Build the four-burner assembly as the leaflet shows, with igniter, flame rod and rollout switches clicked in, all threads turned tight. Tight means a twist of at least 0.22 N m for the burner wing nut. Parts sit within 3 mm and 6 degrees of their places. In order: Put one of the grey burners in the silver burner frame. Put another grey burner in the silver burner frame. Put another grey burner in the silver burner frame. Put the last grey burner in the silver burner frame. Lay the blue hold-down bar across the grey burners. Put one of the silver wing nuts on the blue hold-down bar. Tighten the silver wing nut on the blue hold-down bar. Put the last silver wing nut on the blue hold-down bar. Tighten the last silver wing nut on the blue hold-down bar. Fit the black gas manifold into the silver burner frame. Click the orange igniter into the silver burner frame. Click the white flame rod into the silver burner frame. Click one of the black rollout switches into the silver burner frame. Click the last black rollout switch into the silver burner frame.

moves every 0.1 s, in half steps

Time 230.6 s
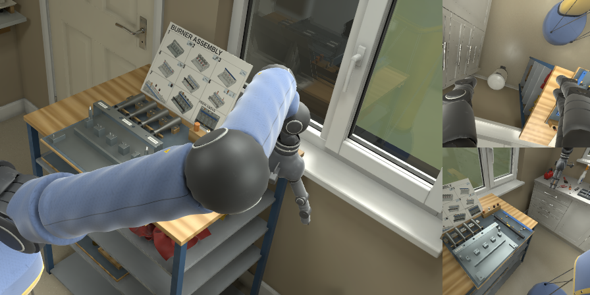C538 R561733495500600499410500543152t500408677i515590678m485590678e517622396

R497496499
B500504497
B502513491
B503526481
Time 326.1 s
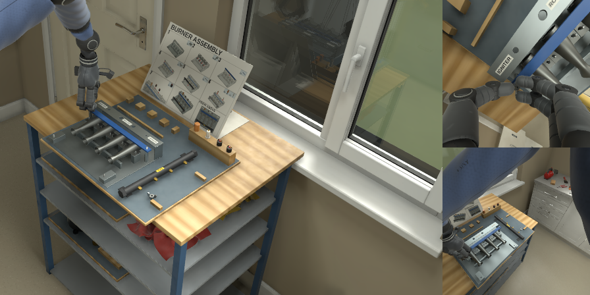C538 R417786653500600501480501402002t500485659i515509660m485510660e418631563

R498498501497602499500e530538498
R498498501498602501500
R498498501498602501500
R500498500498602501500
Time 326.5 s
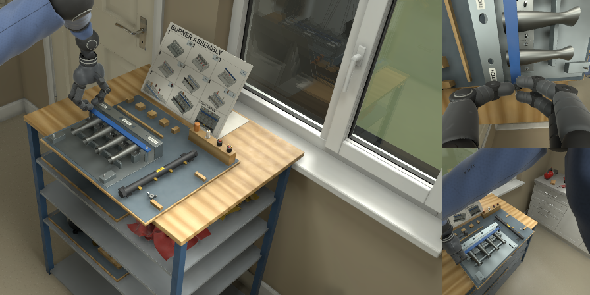C538 R417786653500600500419500442002t500485659i515509660m485510660e425639560

R500498500500602500500e528542493
R500498500500602500500
R500498500499602503500
R500498500499602503500
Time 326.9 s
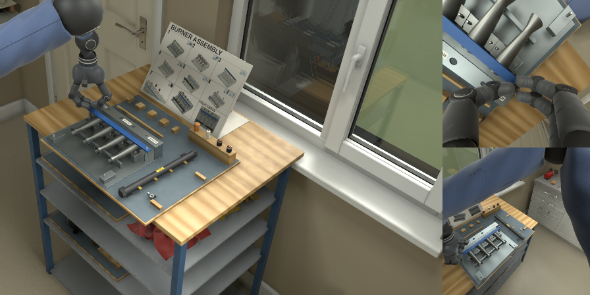C538 R417786653500600500401500514002t500485659i515509660m485510660e431647557

R500498500501602502500e523542497
R500498500501602502500
R500498500501602502500
R500498500501602502500
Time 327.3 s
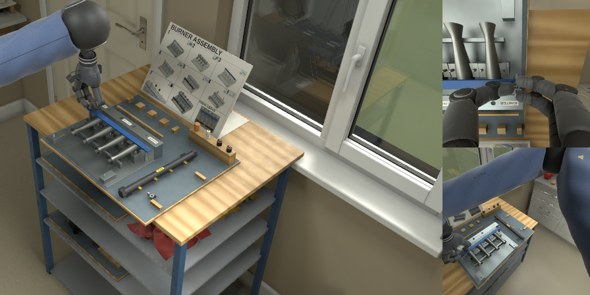C538 R416786653501600500430501572002t500485659i515509660m485510660e435655555

R500498500501602502500
R502498499501602502500
R502498499501602502500
R502498499500600500500
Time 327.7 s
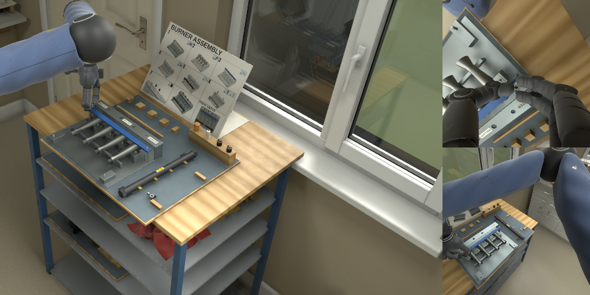C538 R416786654500600499498501600002t500485659i515509660m485510660e439663553

R501498497502598499500e513532496
R501498497502598499500
R501498497503594501500
R501498497502564499500
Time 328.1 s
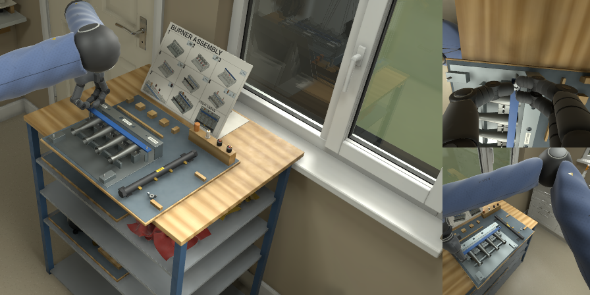C538 R416786654500600499569501573002t500485659i515509660m485510660e442668553

R501498497502528499500t500520485m500484490
hold
hold
R501492497t500518488i500486492m500486492e496490502
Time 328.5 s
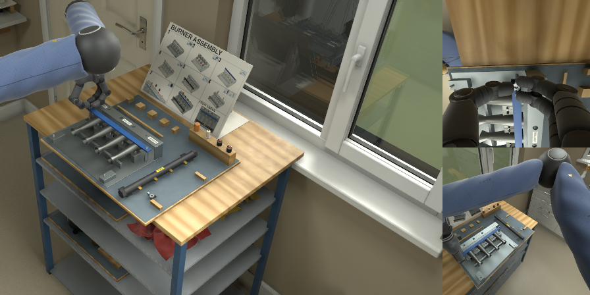C538 R416786654499600499573501568002t500485659i515509660m485510660e442670552

R501486497502496499500t500508496i500494497m500494497e490474503
R501474497502484499500t500499500i500501500m500501500e483454502
R500464496502464499500t500498499i500502500m500502500e482454500
R496468497502436499500t500497499i500503500m500504500
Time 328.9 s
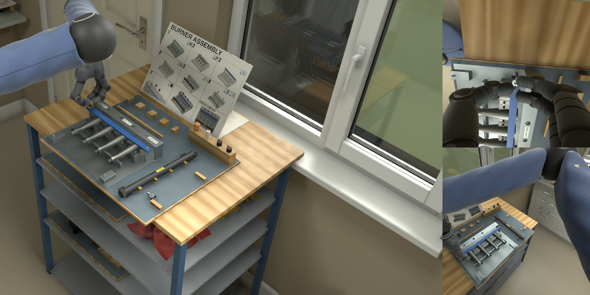C538 R417781653500600500560501580004t500484659i515509660m485510660e439661552

R496488497502414499500t500491500i500512500m500511500
R499498498502402499500t500494500
R501500497500400500500
R499498498500404500500t500500499e481468512
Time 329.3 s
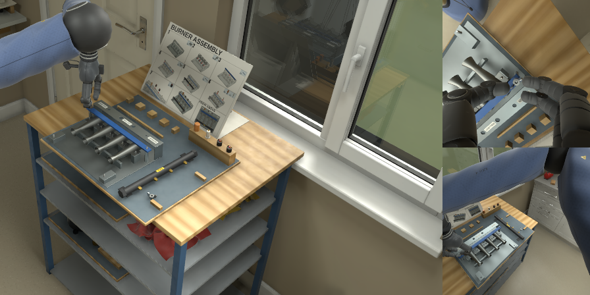C538 R417781654500600500493500600020t500477659i515520660m485520660e436655553

R497496499500410500500t500501500e487480511
R496494497502414499500
R498496496502410499500
R501496497500406500500
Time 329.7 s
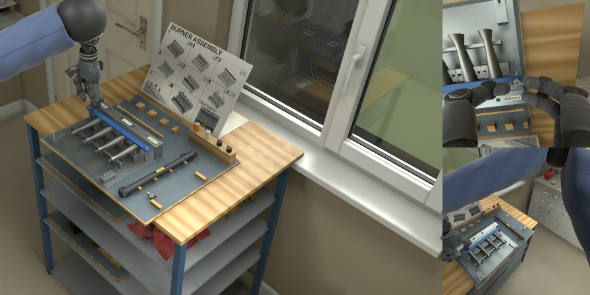C538 R417781653500600500439500580020t500478659i515521660m485521660e433649554

R497496499500402500500
R497496499500402500500
R498496496500400500500
R498496496502398499500
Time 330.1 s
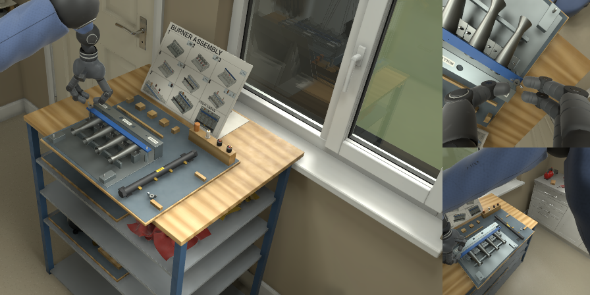C538 R417781654500600499402500519020t500478659i515521660m485521660e428642557

R498498496502396499500
R497496499500396500500
R497496499500396500500e467466523
R497494499502398499500
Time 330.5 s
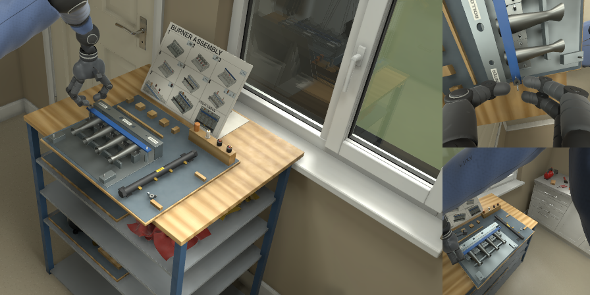C538 R417781654500600500422500438020t500478659i515521660m485521660e422634560

R498496496500396500500
R498496496500396500500
R499496498500398500500
R499496498502398499500e463470525
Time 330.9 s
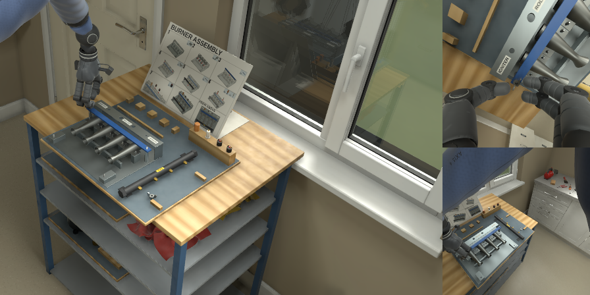C538 R417781654500600499487499401020t500478659i515521660m485521660e414626564

R497496499501396502500
R496496497500396500500
R499496498502396499500
R498496496500396500500
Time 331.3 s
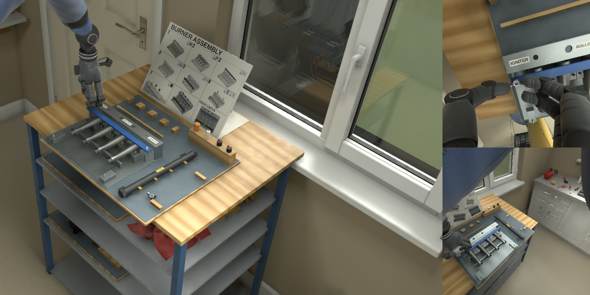C538 R417781654500600500559500420020t500478659i515521660m485521660e405619569

R498496496500396500500e458480532
R496496497500398500500
R496496497500396500500
R499496498501398502500
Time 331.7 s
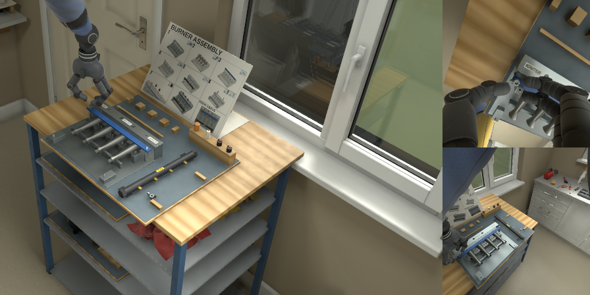C538 R416781654500600499599499483020t500478659i515521660m485521660e395614575

R501504497501396502500
R499516498500396500500e461500551
R498522496500412500500t500505500i500495500m500495500e472508547
R496516497500452500500e504516521
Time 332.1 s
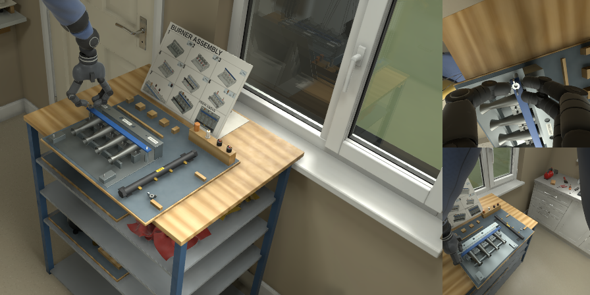C538 R417785654500600499587500548016t500480659i515519660m485519660e387612583

R498508496t500505500i500495500m500495500e523518502
Rt500504500i500495500m500495500
R498498496i500495500m500495500
Rt500498500i500495500m500495500
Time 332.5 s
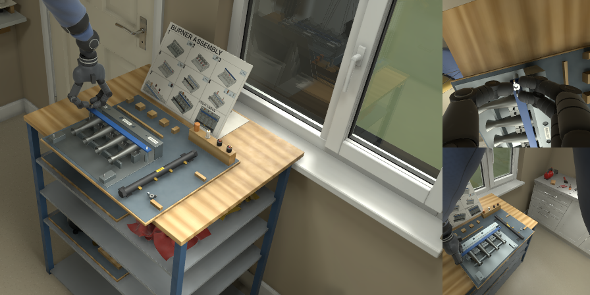C538 R417786653500600500586500550007t500484659i515513660m485514661e389613583

Ri500494499m500500499
Rt500500499i500498499m500499499
Rt500507496i500496497m500494497
R498496496502516499500t500515492i500492495m500488494
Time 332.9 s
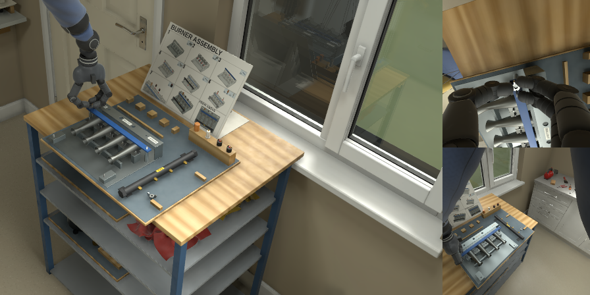C538 R417786654500600499587500549004t500484658i515508658m485513660e389613583

R499496498502556499500t500520487i500487491m500483490
R499496498500590500500
R501496497500606500500t500520487i500487492m500482490
R499496498500608500500
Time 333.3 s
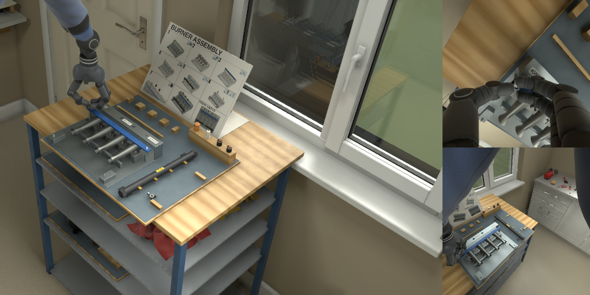C538 R417786654500600500600500496002t500485658i515508658m485512660e397616577

R499496498502608499500e549532478
R499496498501608497500
R499498498499606498500
R499498498500606500500
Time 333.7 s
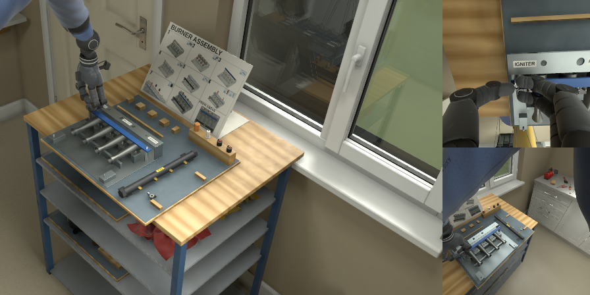C538 R417786654500600500560501420002t500486659i515508659m485512660e407622570

R499498498500606500500
R498498496497604499500
R497498499497602499500e533538495
R497498499498600501500
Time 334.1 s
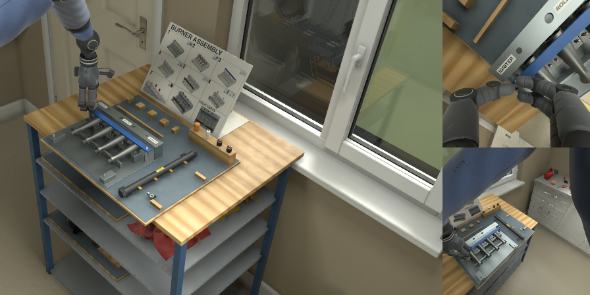C538 R417786654500600500488500401002t500486659i515508659m485512660e416629565

R497498499500602500500
R497498499498604501500
R497498499498604501500e531542495
R497498499498602501500
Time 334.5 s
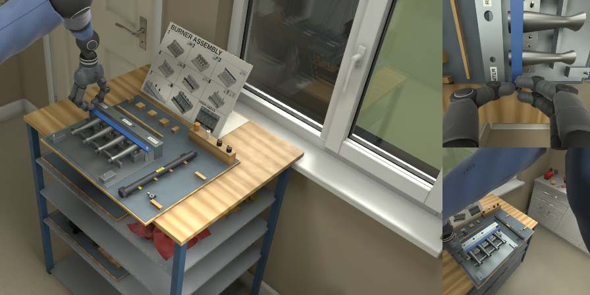C538 R417786653500600500429501429002t500486659i515508659m485512660e424637560

R497498499498602501500
R498498501499602503500
R498498501501602502500
R498498501500602500500e525542496
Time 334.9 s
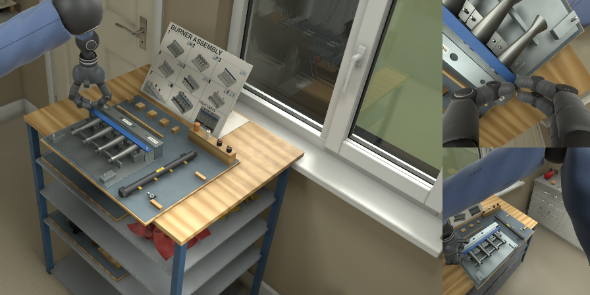C538 R417786653501600500400501497002t500486659i515508659m485512660e430646557

R498498501500602500500
R498498501501600502500
R500498500502602504500
R500498500501602502500e521542494
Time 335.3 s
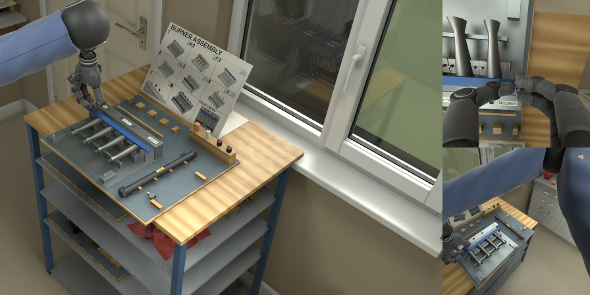C538 R416786653500600500431500573002t500486659i515508659m485512660e435654555

R500498500501602502500
R501498502501602502500
R500498500501602502500
R500498500502600499500
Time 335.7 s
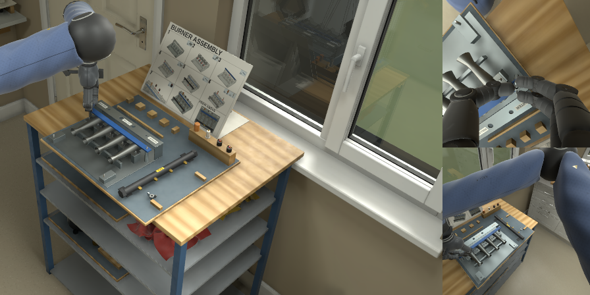C538 R416786653500600499500501600002t500486659i515508659m485512660e439662554

R502498499502600499500
R502498499502598499500e515534495
R502498499502598499500
R502498499502582499500
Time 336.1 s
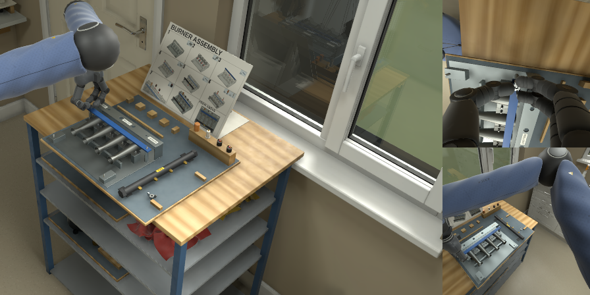C538 R416786654500600499559501581002t500486659i515508659m485512660e441668553

R501498497502546499500
hold
R501498497502502499500
hold
